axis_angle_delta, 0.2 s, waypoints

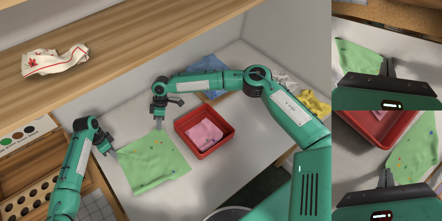R 653 61 30, -28 32 -91, -76 50 41, 2. L 644 295 30, -26 -18 -95, 96 5 -27, 2. Base. Camera 134 279 938, 52 -26 -81, -53 -84 -7

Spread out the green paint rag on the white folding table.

right position: 0.6 0.1 0.2; rotation: -0.97 -0.25 0.01 0.5; gripper: 0.0
left position: 0.6 0.0 0.2; rotation: -0.04 1.00 -0.01 0.1; gripper: 0.0
base: 0.0 0.0 0.0
